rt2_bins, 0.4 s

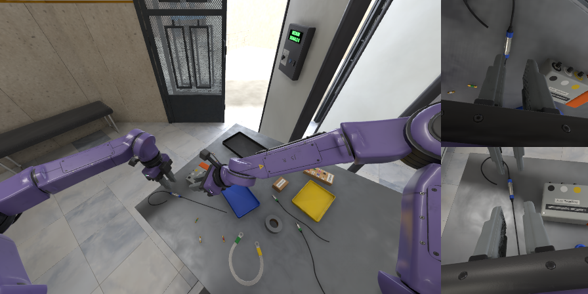R 421 88 130, 23 70 -67, 95 -31 0, 24. L 459 204 74, -8 -24 -97, 95 -32 0, 24. Base. Head 0 44. Camera 133 0 591, 72 0 -70, 0 -100 0

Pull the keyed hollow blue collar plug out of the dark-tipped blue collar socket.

0 128 128 128 128 128 128 189 127 128 126 128 128 128 189 128 128 128 128 128
